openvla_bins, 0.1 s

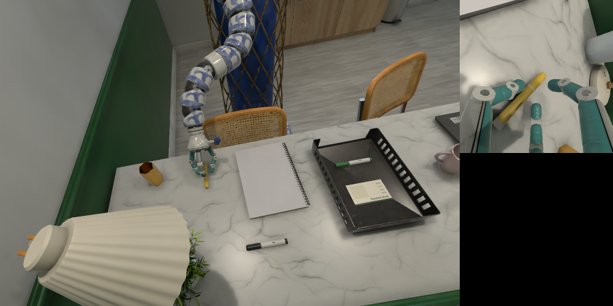R -101 73 830, 18 97 17, -86 24 -46, 41, tips 0 -29 147, 25 14 147, -25 14 147. Camera 748, -13 -56 -82

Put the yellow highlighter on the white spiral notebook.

128 129 129 128 128 128 75 128 128 128 128 128 128 128 128 128
